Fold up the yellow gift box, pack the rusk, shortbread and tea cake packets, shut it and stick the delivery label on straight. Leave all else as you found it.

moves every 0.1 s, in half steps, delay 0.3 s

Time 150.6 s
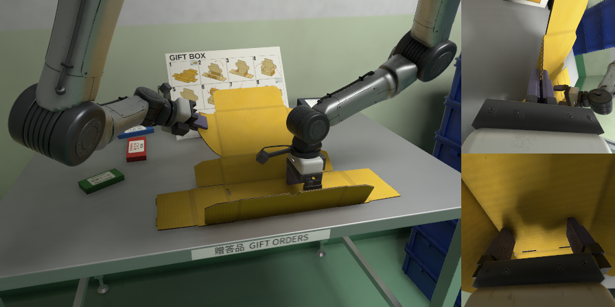C526 R545611429500600500481500598094e615533454 L484579470574543552566437459002e439539367

L507472438550532496500
L509476434550532499500
L510482433549532502500
L512488431549532505500
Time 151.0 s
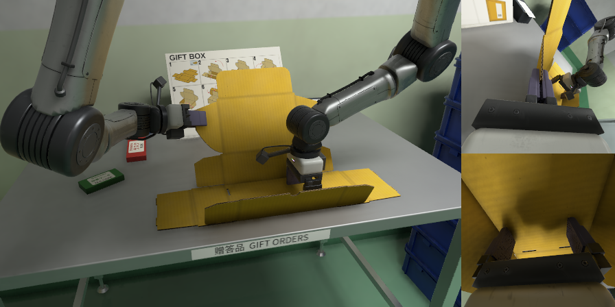C526 R545611429500600500481500598094e615533454 L485572458586517549551454427002e443539358

L512494431549532508500
R506518498 L513500433546528510500
R504498499 L510502457529518506500
R508478503
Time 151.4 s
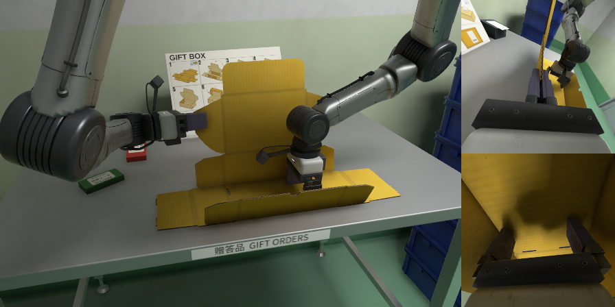C526 R545611429500600500481500598094e615533454 L487568445594502533533486407002e445538353

R536472511 L502502499
R571476515
R597488514e582458509
R598494513 L502502499
